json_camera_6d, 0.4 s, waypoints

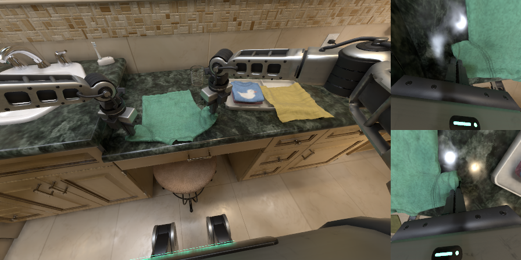R 75 -84 575, -2 56 83, 82 -46 33, 2. L -254 7 533, 1 59 81, 98 16 -14, 3. Base. Head -8 50. Camera 433, 0 -64 -77
{"right": {"position": [0.075, -0.084, 0.575], "rotation": [-0.567, -0.687, 0.454, 0.823, -0.460, 0.333], "gripper": 0.002}, "left": {"position": [-0.254, 0.007, 0.533], "rotation": [0.212, -0.790, 0.575, 0.977, 0.164, -0.136], "gripper": 0.003}, "base": [0.000, 0.000, 0.000], "head": [-0.139, 0.873]}

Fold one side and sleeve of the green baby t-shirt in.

{"right": {"position": [0.057, -0.097, 0.552], "rotation": [-0.484, -0.725, 0.490, 0.875, -0.413, 0.253], "gripper": 0.001}, "left": {"position": [-0.254, 0.007, 0.533], "rotation": [0.213, -0.790, 0.575, 0.977, 0.165, -0.136], "gripper": 0.001}, "base": [0.000, 0.000, 0.000], "head": [-0.140, 0.875]}
